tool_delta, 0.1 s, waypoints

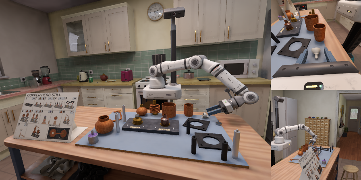R 449 344 829, -84 44 33, 36 -1 93, 57. Base. Camera 402, -1 20 98, 100 7 0

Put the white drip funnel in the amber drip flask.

R510499503500478500500 B500500500
